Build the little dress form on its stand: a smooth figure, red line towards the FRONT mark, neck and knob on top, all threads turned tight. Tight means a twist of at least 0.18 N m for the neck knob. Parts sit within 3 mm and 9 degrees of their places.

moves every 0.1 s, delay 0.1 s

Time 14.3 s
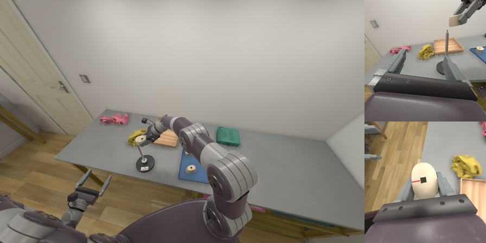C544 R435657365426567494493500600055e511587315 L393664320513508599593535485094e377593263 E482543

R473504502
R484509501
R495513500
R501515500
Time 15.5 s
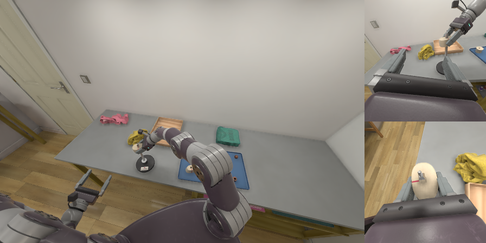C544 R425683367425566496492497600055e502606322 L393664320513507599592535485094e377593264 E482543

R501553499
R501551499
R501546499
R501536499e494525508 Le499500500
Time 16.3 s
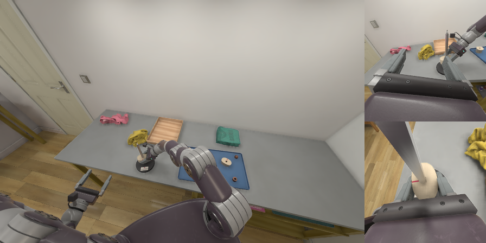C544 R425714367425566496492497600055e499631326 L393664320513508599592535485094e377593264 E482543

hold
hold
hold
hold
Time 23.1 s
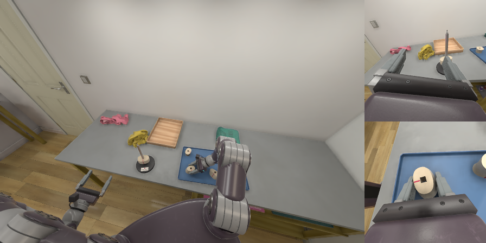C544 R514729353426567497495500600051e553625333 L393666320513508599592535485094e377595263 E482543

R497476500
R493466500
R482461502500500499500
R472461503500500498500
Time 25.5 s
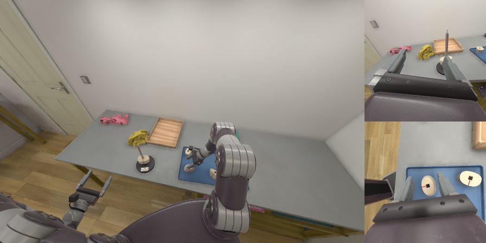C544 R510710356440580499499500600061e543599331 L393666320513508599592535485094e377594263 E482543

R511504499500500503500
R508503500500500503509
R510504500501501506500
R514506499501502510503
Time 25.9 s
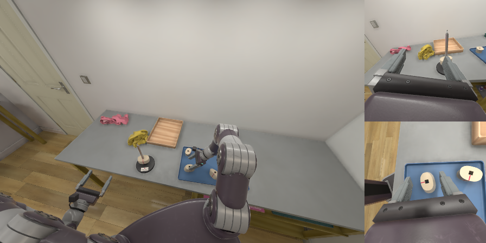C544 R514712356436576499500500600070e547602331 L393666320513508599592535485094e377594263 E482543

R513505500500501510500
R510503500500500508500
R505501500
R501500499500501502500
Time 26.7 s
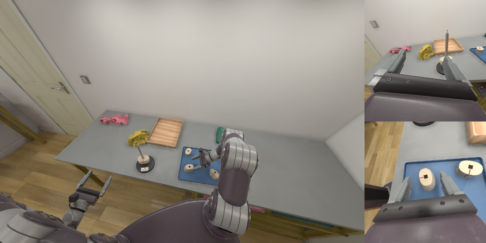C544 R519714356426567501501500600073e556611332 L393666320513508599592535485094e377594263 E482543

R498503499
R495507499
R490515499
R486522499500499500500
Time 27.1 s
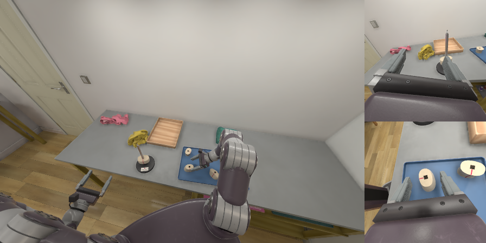C544 R517716356426567501501500600073e555612332 L393666320513508599592535485094e377594263 E482543

R486525499
R488525500
R493519499
R498512499
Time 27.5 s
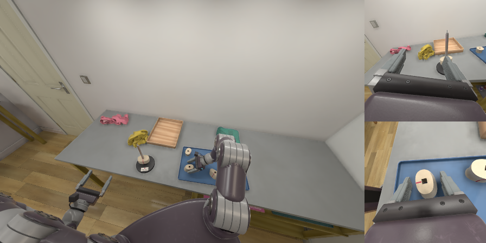C544 R511727356426567499500501600073e551622334 L393666320513508599592535485094e377594263 E482543

R501505499
R501501499
hold
R500499499501500500462
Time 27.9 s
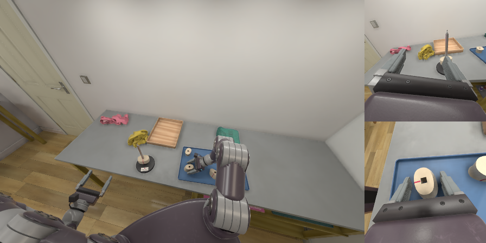C544 R511729356426567500500500600073e551625334 L393666320513508599592535485094e377594263 E482543

hold
hold
hold
hold
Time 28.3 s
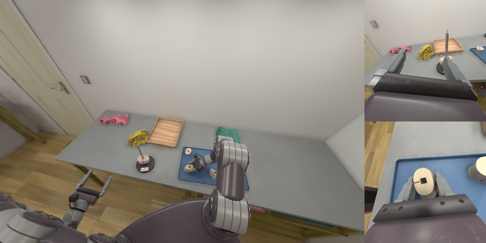C544 R511729356426567500500500600051e551625334 L393666320513508599592535485094e377594263 E482543

hold
R501495500
R500488500
R498477500
R493467499499500499500
R483462500
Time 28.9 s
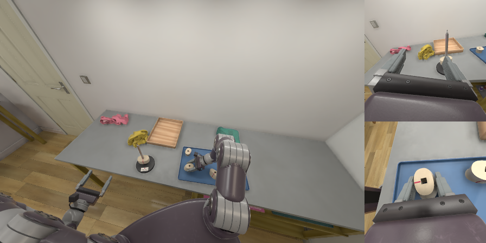C544 R511724356426567501501499600051e550620333 L393666320513508599592535485094e377594263 E482543

R473461501500499499500
R468464502500499499500
R468468502500499499500
R474475502500499499500
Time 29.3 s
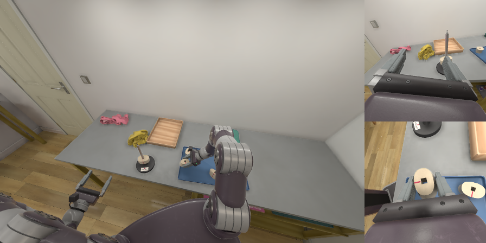C544 R501708357428569500500500600051e542604332 L393666320513508599592535485094e377595263 E482543

R482482501
R489489501
R493491501
R489488500
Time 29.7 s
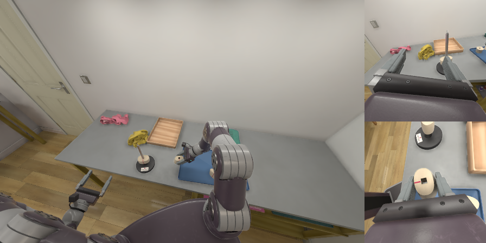C544 R492701358429570500499500600051e535597330 L393666320513508599593535485094e377594263 E482543

R483483501500499500500
R478479501
R477477501
R482482501500500500500
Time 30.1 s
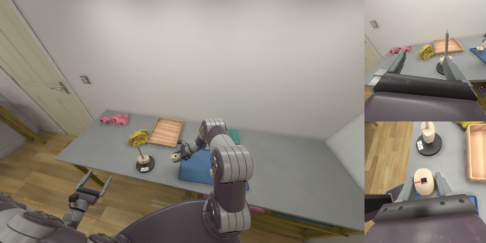C544 R485694358429570499499500600051e530591328 L393666320513508599592535485094e377594263 E482543

R488488501
R492490500
R491489500
R484484501
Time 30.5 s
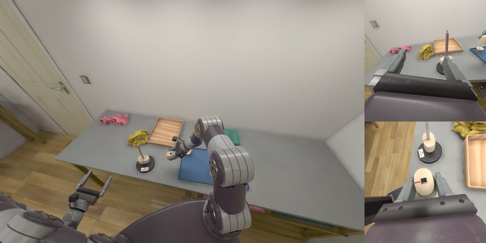C544 R478688359429571499499500600051e526587326 L393666320513508599593535485094e377594263 E482543

R477478502501499501500
R477477501
R481480501
R488487501500500501500
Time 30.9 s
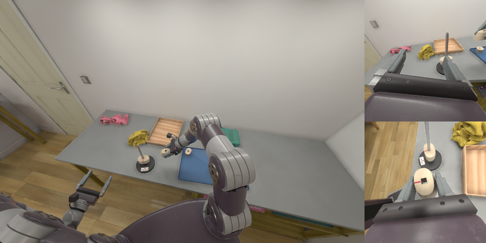C544 R471681360429570499498499600051e522582324 L393666320513508599592535485094e377594263 E482543

R493491501
R491489501
R486485501500500501500
R477477501500500502500
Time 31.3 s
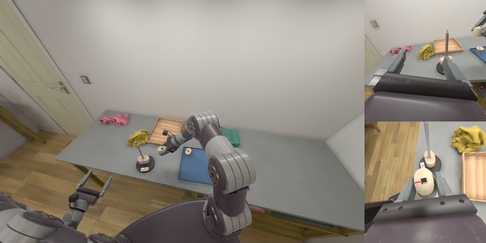C544 R464675360428570499498499600051e519579322 L393666320513508599592535485094e377594263 E482543

R470471502500500502500
R469471501500499502500
R473474502500499503500
R482481501
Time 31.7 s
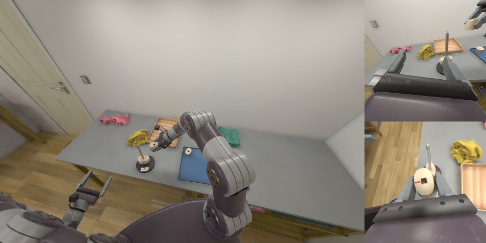C544 R453665361427568499498499600051e515574320 L393666320513508599593535485094e377594263 E482543

R490487501
R496493500
hold
hold
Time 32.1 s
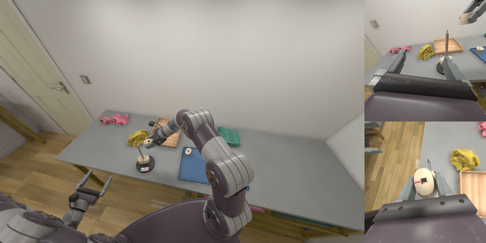C544 R447659362426567499497499600051e513572318 L393666320513508599593535485094e377594263 E482543

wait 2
R497499500
R490499501
R480500503
R472500505500499501500
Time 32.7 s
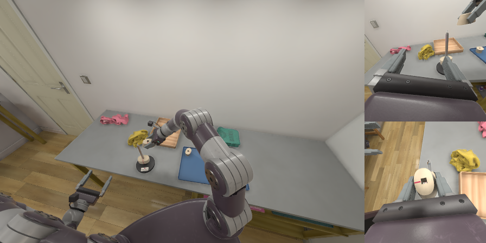C544 R444659362426567498497499600051e511573319 L393666320513508599592535485094e377594263 E482543

R468500505
R467500506
R472502505500499500500
R479506503
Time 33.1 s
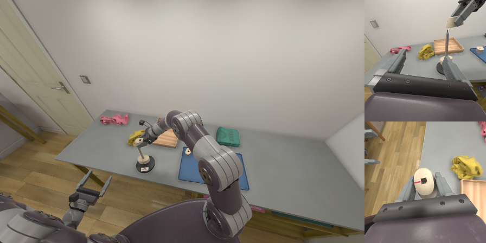C544 R431660365426567497496500600051e504578321 L393666320513508599593535485094e377594263 E482543

R489510502
R497514500
R501515499
R502515499
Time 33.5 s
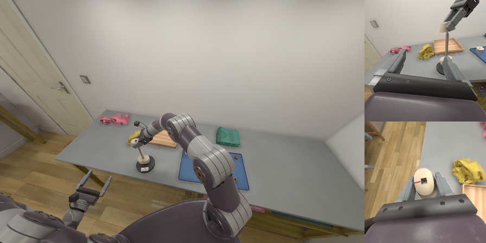C544 R425665366426567496495500600051e500583323 L393666320513508599593535485094e377594263 E482543

R502518499
R501522499
R500531498
R500539498
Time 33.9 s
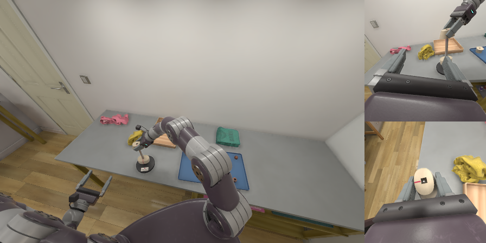C544 R425673366426567497495500600051e498589325 L393666320513508599592535485094e377594263 E482543

R501548499
R501548499
R501544499
R501540498
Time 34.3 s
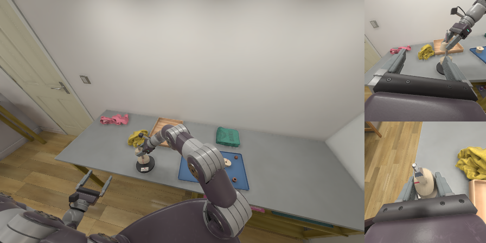C544 R424691366426567497495499600051e496603328 L393666320513508599592535485094e377594263 E482543

R501531498
R501522498
R501515498
R501511498500500500520
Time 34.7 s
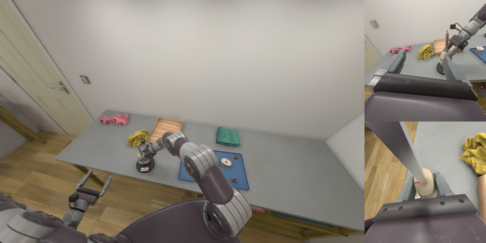C544 R425705366426567497495499600051e495615329 L393666320513508599593535485094e377594263 E482543

hold
hold
R501499500
hold
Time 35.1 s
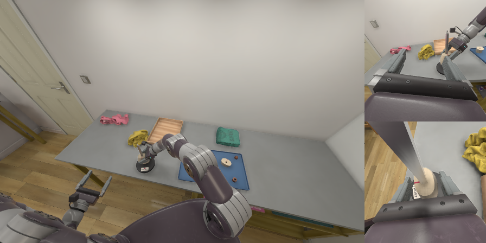C544 R425708366426567497495499600071e495618330 L393666320513508599593535485094e377594263 E482543

hold
hold
hold
R505495500
R511491500
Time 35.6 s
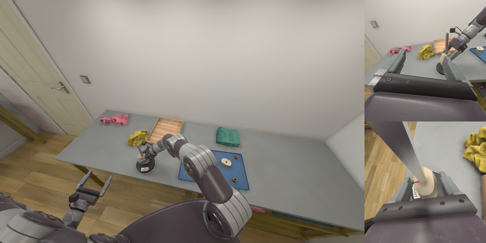C544 R425708366426567497495499600071e495618330 L393666320513508599593535485094e377594263 E482543

R521484500
R529479501500501500500
R536479503500503499500
R539484504499504499500
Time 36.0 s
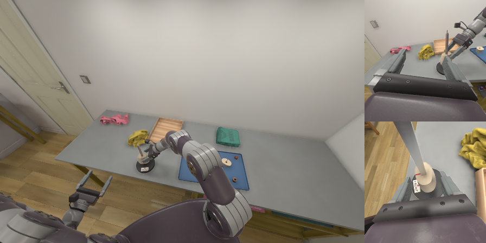C544 R433702366426567498496499600071e500611330 L393666320513508599593535485094e377594263 E482543

R533491505499505499500
R524497505500506499500
R517500503500505498500
R514501503500504498503
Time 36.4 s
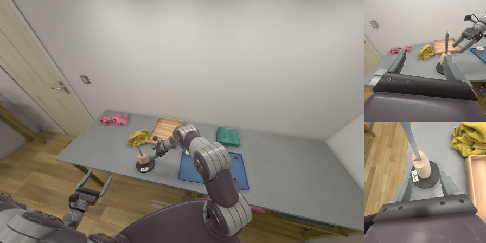C544 R446698368426568503504499600071e507603330 L393666320513508599592535485094e377594263 E482543

R520503505500506498500
R528505507500510498500
R531506508499511498500
R527504507499509498500
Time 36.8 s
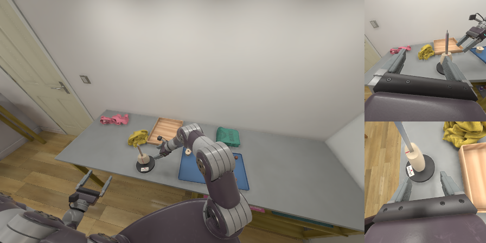C544 R454700371429570510514499599074e512602330 L393666320513508599593535485094e377594263 E482543

R519502505500507499500
R513502503500505499500
R516503503500505498500
R523504505500508498503
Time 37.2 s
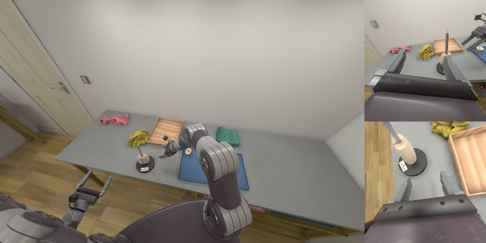C544 R463701373432571517525500597074e515601330 L393666320513508599592535485094e377594263 E482543

R530504508499510498500e514500497
R532505508499511498500
R524504506499508498500
R515502503500505499500
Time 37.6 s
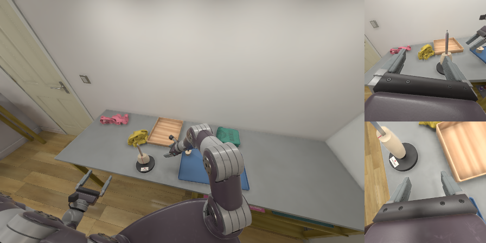C544 R474703376437573526538500593077e521600328 L393665320513508599592535485094e377594263 E482543

R514502503500505499500
R519503504499507499500
R527505506499510498500
R532505508499511498500
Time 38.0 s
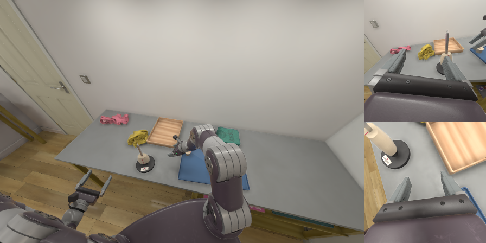C544 R481704378441575530546500589077e524600328 L393665320513508599593535485094e377594263 E482543

R528504507499509498500
R519503504499507499503
R514502503499505499500
R516502503500505498500
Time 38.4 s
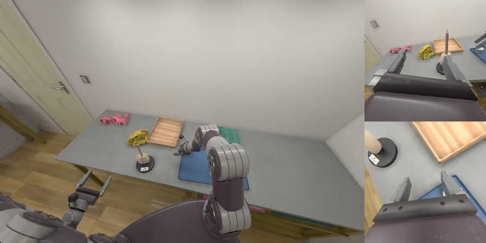C544 R492706381447576537557501582080e528601328 L393665320513508599592535485094e377594263 E482543

R526504505499509498500
R535506508498513498500
R541507510498514498500
R540507509498513498500
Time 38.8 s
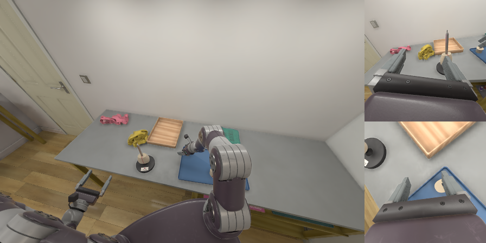C544 R502708384454578541567500574080e532601328 L393665320513508599593535485094e377594263 E482543

R530505507499510498500
R518502504499507498500
R508500501
R503499500500501500500
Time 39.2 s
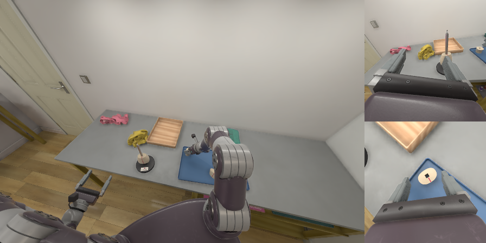C544 R515711387462581546578500563080e537603329 L393665320513508599592535485094e377594263 E482543

hold
hold
hold
R499503501
R497508503
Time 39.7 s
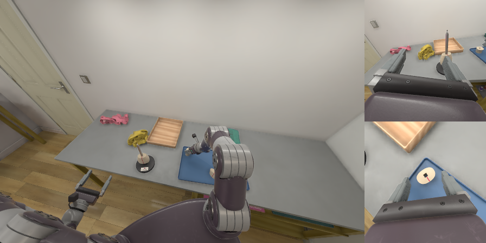C544 R515711387463581546578500562080e537603329 L393665320513508599592535485094e377594263 E482543

R495515505
R494521507
R494525508
R495525506
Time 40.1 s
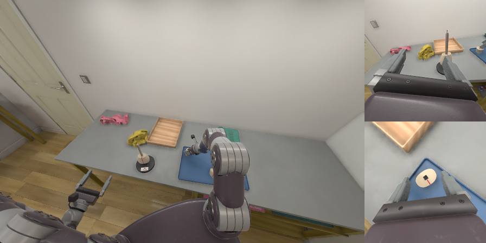C544 R513717390463581546578501562080e536609331 L393665320513508599592535485094e377594263 E482543

R498518503501500500500
R500511501
R500505500
R500501499
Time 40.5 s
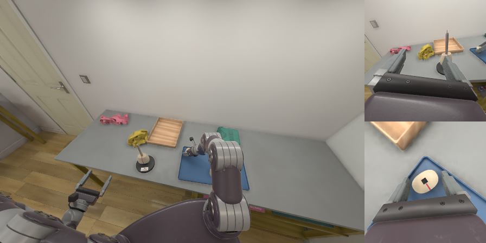C544 R512726391463581546578500563080e535618332 L393665319513508599592535485094e377594263 E482543

hold
R501499499500500500460
R501499499500500500460
R501499499500500500467
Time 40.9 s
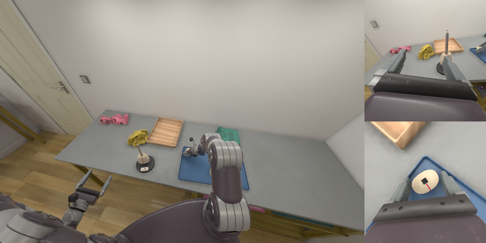C544 R512726391463580546578500563077e535618333 L393665320513508599592535485094e377594263 E482543

hold
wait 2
R501494500
R500487499
R498477497499501499500
